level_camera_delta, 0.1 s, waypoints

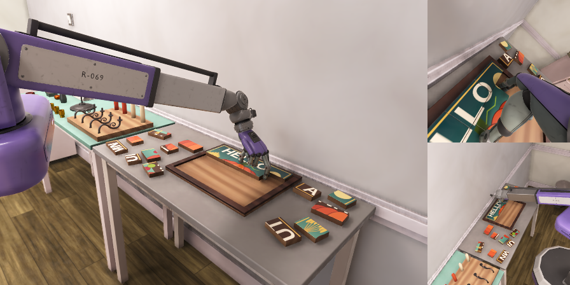R 150 495 935, -9 99 10, 69 13 -71, 93, tips 14 -10 122, 23 104 119, 7 104 123, -8 29 70, -18 31 61. Base. Camera 1258, 1 40 92, 100 -2 0

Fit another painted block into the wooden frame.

R502499498500500500500t500500500i500500500m500499500r499501504l500500505 B500499500
